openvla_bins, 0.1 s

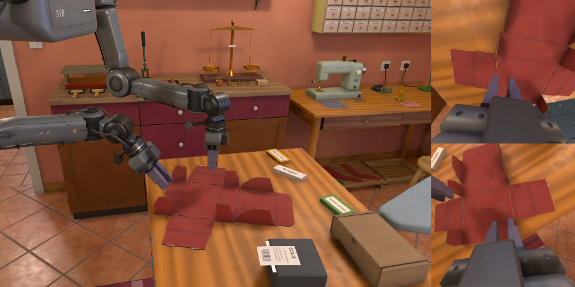R -150 115 1002, 58 75 30, -15 47 -87, 22. L -10 70 1127, -6 93 35, -15 34 -93, 22. Base. Camera 624, 2 -91 -42

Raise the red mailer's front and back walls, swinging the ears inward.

123 131 124 122 134 119 60 144 129 130 132 127 133 60 128 128 128
